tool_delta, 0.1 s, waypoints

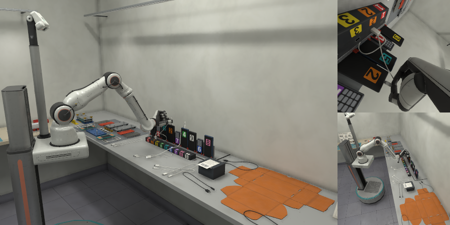R 21 564 2062, 91 3 41, -40 -7 91, 0, tips 23 56 155, 26 74 157, 10 64 89, -15 61 80, -31 59 72. Base. Camera 1538, 0 24 97, 100 1 0

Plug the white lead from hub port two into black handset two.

R507497499494501500500t503510494i502490494m500500500r500499500l500500500 B500500500
